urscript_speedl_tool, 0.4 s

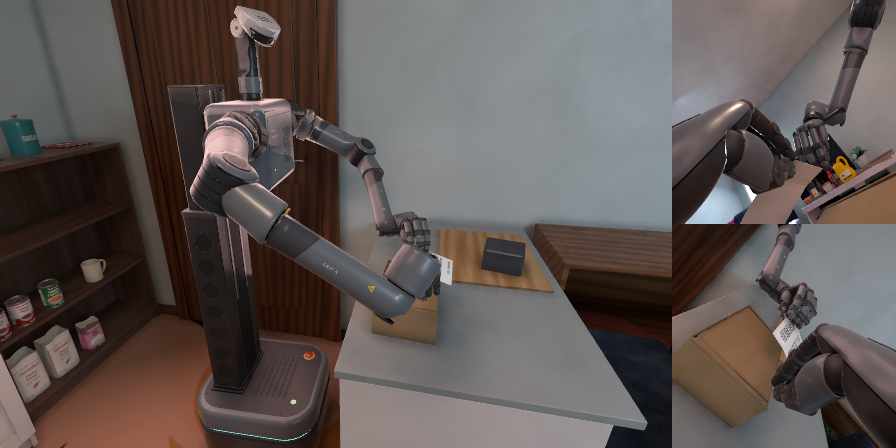R 186 441 679, 29 92 26, 20 -33 92, 0, tips 16 41 123, 24 52 125, 6 51 125, -13 51 121. L 199 415 843, 0 42 -91, 3 91 42, 0, tips 17 -40 122, 24 -54 124, 6 -53 124, -13 -51 120. Base. Camera 597, -1 37 93, 100 1 0

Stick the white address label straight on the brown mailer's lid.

speedl(in_tool([-0.001, 0.000, -0.001, 0.00, 0.00, 0.00]), a=5) # right
rq_move(255) # right
set_thumb([0.000, 0.000, 0.000]) # right
set_index([0.000, 0.000, 0.000]) # right
set_middle([0.000, 0.000, 0.000]) # right
set_ring([0.000, 0.000, 0.000]) # right
speedl(in_tool([0.065, 0.076, 0.023, 0.03, 0.19, 0.14]), a=5) # left
rq_move(255) # left
set_thumb([0.002, -0.003, 0.000]) # left
set_index([-0.003, 0.003, 0.000]) # left
set_middle([0.000, 0.000, 0.000]) # left
set_ring([0.000, -0.004, 0.004]) # left
set_base([0.000, 0.000, 0.000])
